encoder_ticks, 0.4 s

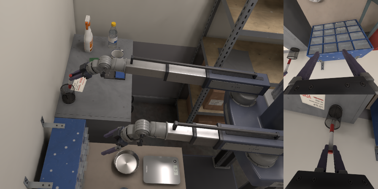R joints 4 183 183 -4 -40 -6, 995 -245 1130, 76 -10 -64, 0 99 -14, 16. L joints -3 89 89 0 -50 0, 782 133 1102, 64 -3 -76, 5 100 0, 80. Torso joints 795. Camera 756 697 2229, -10 -61 -78, -99 0 13
2092,183,183,2003,1590,1984,16,2014,89,89,2043,1481,2053,80,795

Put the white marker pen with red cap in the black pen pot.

2110,186,186,2050,1592,2047,0,2014,89,89,2043,1481,2054,80,795
